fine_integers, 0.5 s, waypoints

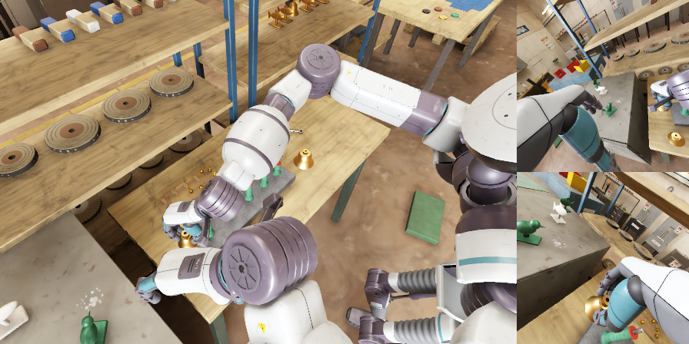R 769 198 170, 1 0 -100, 100 -1 1, 29, tips 22 32 153, 34 81 154, 9 82 155. L 594 399 437, 0 -1 -100, -97 -24 0, 119, tips 21 14 152, 30 -130 154, 6 -130 154. Base. Camera 445 544 992, 20 -61 -77, -94 -34 3
76858,19787,16971,22313,22086,134,2926,2159,3184,15287,3384,8093,15427,907,8206,15450,59379,39902,43684,24727,-19291,129,11900,2148,1365,15190,2991,-12960,15360,582,-13011,15449,0,0,0

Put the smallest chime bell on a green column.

73779,10672,24459,22330,22102,-8,1479,2258,4755,14930,3263,7375,15228,885,7358,15136,59348,39861,43717,24741,-19296,115,11900,2148,1365,15190,2991,-12960,15360,582,-13011,15449,1,-4,1
